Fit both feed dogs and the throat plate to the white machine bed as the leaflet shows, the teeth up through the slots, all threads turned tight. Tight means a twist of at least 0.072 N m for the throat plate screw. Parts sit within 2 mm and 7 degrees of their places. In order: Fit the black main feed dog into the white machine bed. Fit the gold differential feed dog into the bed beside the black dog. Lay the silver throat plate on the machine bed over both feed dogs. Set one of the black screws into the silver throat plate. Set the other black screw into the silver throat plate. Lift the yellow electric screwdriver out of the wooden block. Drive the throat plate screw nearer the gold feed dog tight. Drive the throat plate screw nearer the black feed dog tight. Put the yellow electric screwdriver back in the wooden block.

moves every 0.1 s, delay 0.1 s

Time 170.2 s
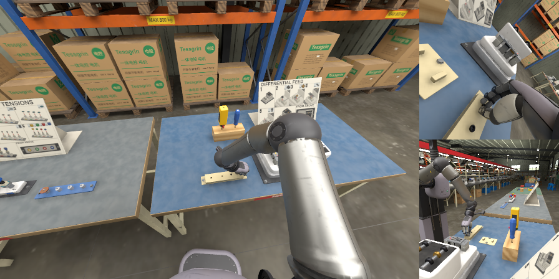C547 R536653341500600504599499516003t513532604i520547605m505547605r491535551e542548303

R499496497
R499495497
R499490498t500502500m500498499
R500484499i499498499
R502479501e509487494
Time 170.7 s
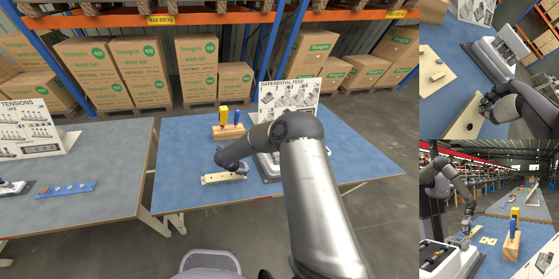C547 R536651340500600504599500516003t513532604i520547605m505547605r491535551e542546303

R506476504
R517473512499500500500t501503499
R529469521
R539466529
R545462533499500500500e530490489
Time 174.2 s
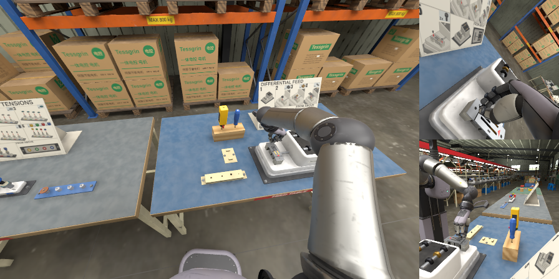C547 R578626371501600501599499516003t512532604i519547605m506547604r491533551e562548299

R497507501
R498505500
R499503499
R499502499
R499502499
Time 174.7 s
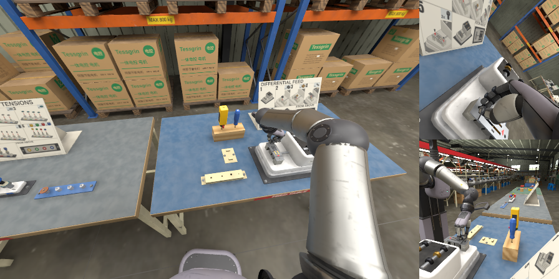C547 R578628371501600501599499516003t512532604i519547605m506547604r491533551e561549300

hold
R500500499
R500500498
R500500499
hold
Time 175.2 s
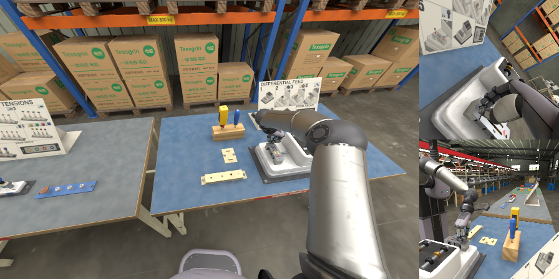C547 R578629371501600501599499516003t512532604i519547605m506547604r491533551e561550300

R498499501
R497499500
R497499499
R498499497
R499499497
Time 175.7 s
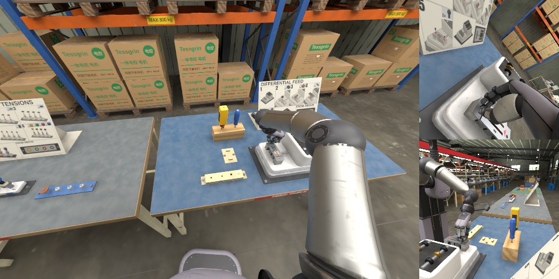C547 R577629372501600501599499516003t512532604i519547605m506547604r491533551e561550300

R500500498
R501500499
R501500500
hold
R498499500
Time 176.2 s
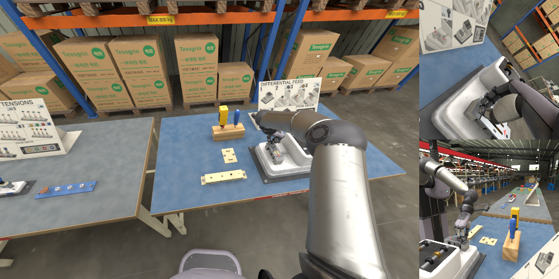C547 R578630371501600501599499516003t512532604i519547605m506547604r491533551e561550300

R498499499
hold
hold
R499499499
hold
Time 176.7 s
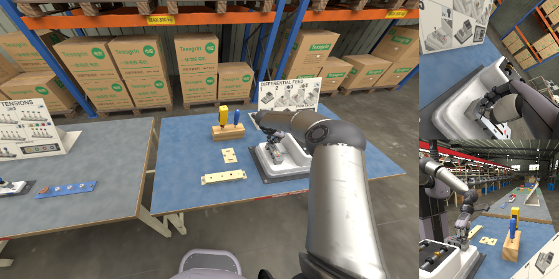C547 R578630371501600501599499516003t512532604i519547605m505547604r491533551e561550300

hold
Rt500501500i500499500m500499500
Rt500501500i500499500m500499500
Rt500498500i500502500m500502500
Rt500497500i500503500m500503500
Rt500497500i500504500m500504500
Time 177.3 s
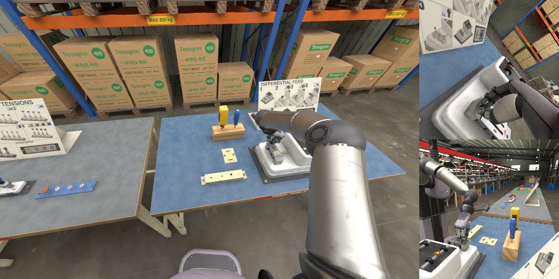C547 R578630371501600501599499516005t512530604i520548605m505547604r491533551e561550300

Rm500503500
Rm500503500
Rt500499500
Rm500501500
hold
R498493499
R498485499
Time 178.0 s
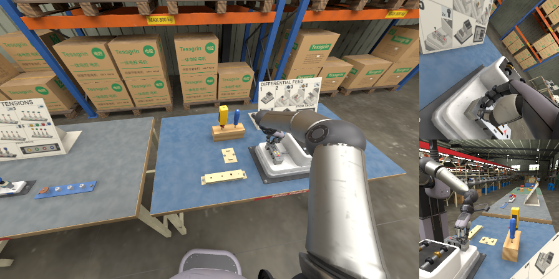C547 R578630371501600501599499516011t512527604i520551605m505551604r491533551e561550300

R489479493t500499500i500501500r500500502e503485493
R475481482m500501501r500500503
R460488472r500500504
R450497466501500501500t500499500i500501500m500501501
R446507464
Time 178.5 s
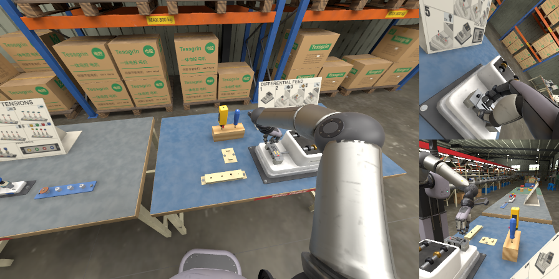C547 R569624366501600501599499516013t512527604i520552605m506552605r491533554e561543298

R447516464m500501500e482487498
R449523464501500500500e480495503
R450528465
R450530465
R450531466
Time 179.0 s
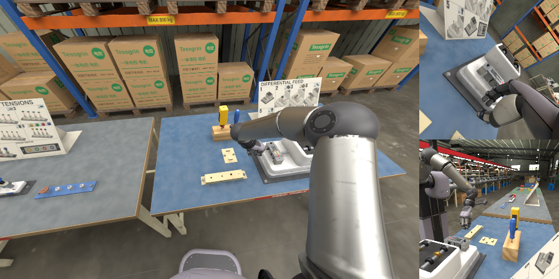C547 R549632352500600503599499516015t512526604i520553605m506553605r491533555e553538297

R452531467501500501500e472510509
R456529469
R462524473
R471519479
R479513485
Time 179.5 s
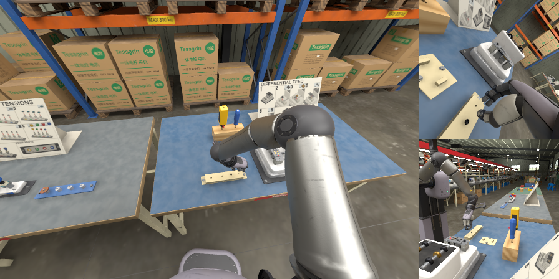C547 R531644340500600504599500516015t512526604i520553605m506553605r491533555e542541301

R487508491
R493504495
hold
hold
R499499499
hold
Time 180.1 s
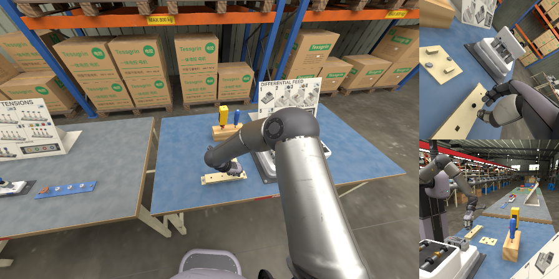C547 R527647337499600504599500516015t512526604i520553605m506553605r491533555e537543301

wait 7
R500500500
hold
hold
hold
R499505503
R498510507501501500500
R498514508
R499513506
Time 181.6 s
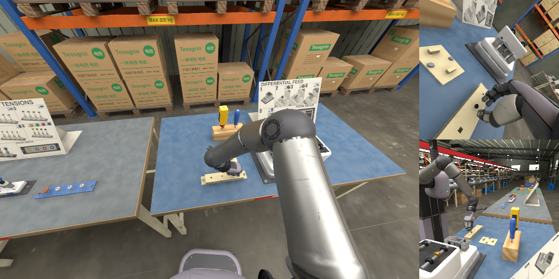C547 R526649338499600504599500515015t512526604i520553605m506553605r491533555e537545302

R499511503
R499508501e501508503
hold
R500502499
hold
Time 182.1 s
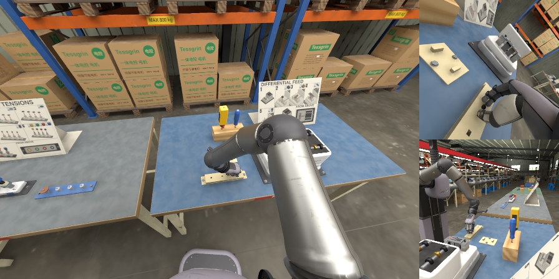C547 R526653340499600505599500515015t512526604i520553605m506553605r491533555e536549304

Rt501499500
hold
Rm500500501
Rt501504500i500496500m500496500
hold
Ri500496500m500496500
Rt500504500i500497500m500497500
Rt500503499i500499500m500499500r500501500
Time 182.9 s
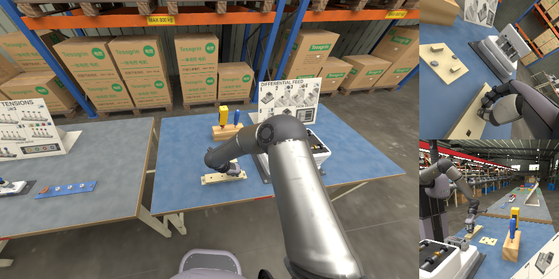C547 R526653340499600505599500515009t513528604i520550605m506550605r491533555e536549304

Rt500504499i500498500m500499500r500501498
Rt500504499m500499500r500500498
Rr500500498
Rr500500498
Rt500503499i500499499
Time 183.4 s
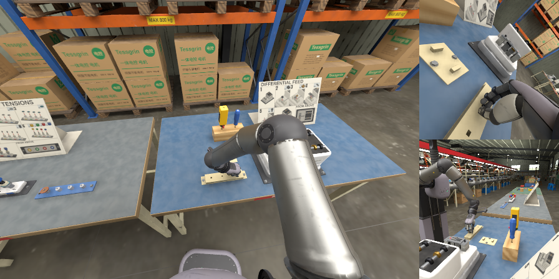C547 R526653340499600505599500515004t513531604i520547605m505547604r491534553e536549304

Rm500499499r500501498
hold
Rm500499500
hold
hold
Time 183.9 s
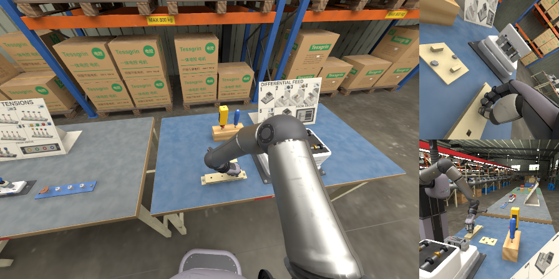C547 R526653339499600505599500515003t513532604i520547605m506547604r491535551e536549304

R499499499
R499497499
R499496498
R499495498
R500496497
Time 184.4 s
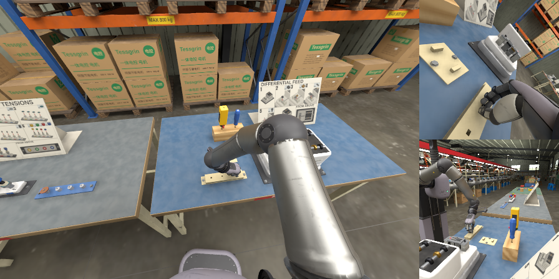C547 R526652339499600504599500515003t513532604i520547605m506547605r491535551e536549303

R500495498
R500491498m500498499
R500486499
R501481499
R505479500
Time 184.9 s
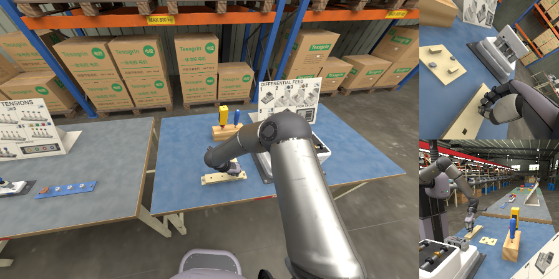C547 R526650339499600505599500515003t513532604i520547605m506547605r491535551e537546303

R516477502499500499500e517484493
R530475505
R543472507
R552470508499500500500
R556468509e540479481
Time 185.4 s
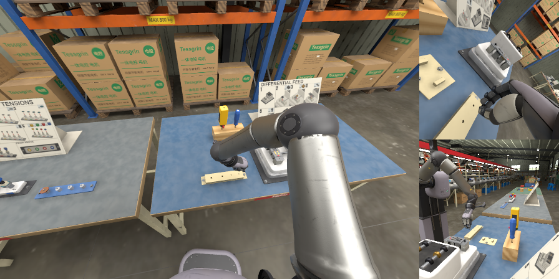C547 R534640340500600504599500515003t513532604i520547605m506547605r491535551e544539299

R557467509498500500500e541481479
R557467509e539484478
R558469509498500499500e536487478
R558476510e534493481
R558485510499500499500
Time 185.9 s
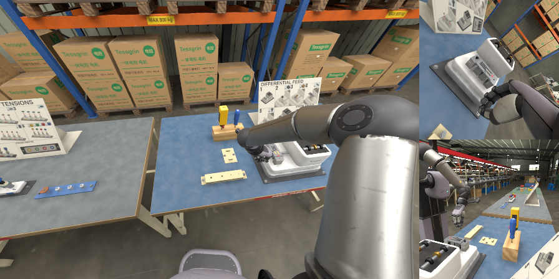C547 R557627344499600502599500515003t513532604i520547605m506547605r491535551e559531291

R552495508
R543502507
R531505505
R521505503
R513503502
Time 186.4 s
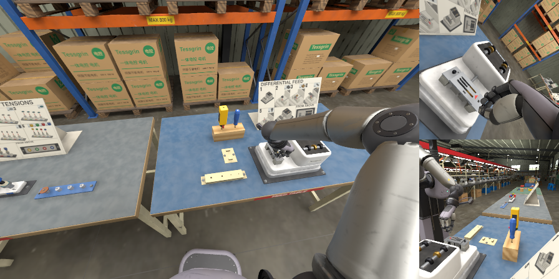C547 R578625348500600501599500515003t513532604i520547605m506547605r491535551e569532287

R508501501
hold
R501500500
hold
hold
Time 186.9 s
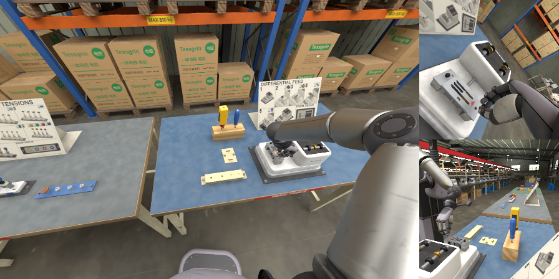C547 R582626348500600501599500515003t513532604i520547605m506547605r491535551e570533287

hold
Rm499498499r500499500
hold
hold
Ri500499500r500499500
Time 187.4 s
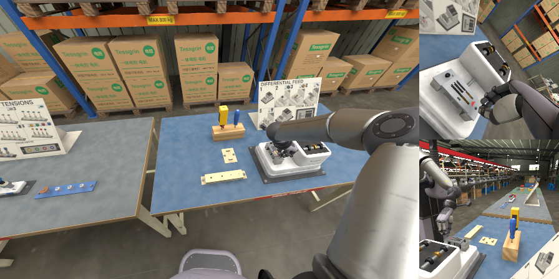C547 R582626348500600501599500515003t513532604i520547605m505547604r491534551e570534287

hold
hold
hold
hold
hold
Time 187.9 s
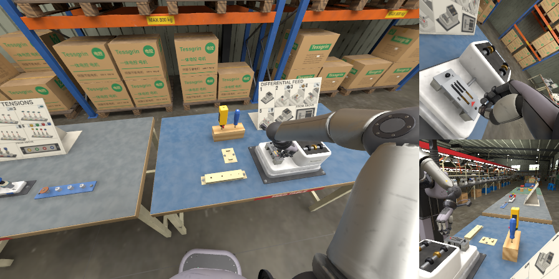C547 R582626348500600501599500515003t513532604i520547605m505547604r491533551e570534287

R499502501
R498505502
R498506502
R498505501
R498504500
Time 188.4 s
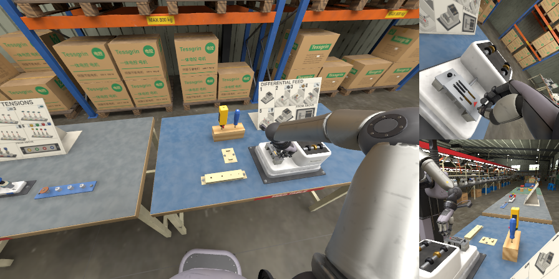C547 R581628349500600501599500515003t513532604i520547605m505546604r491533551e570534288

hold
R499501499
R499501499
R500501499e504503500
R501501499
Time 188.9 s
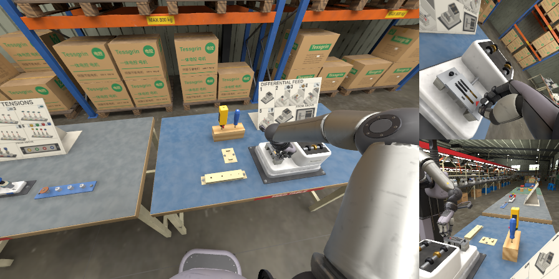C547 R581629349500600501599500515003t513532604i520547605m505546604r491533551e570535289

R501500500
hold
R498499501
R497499500
R497500499
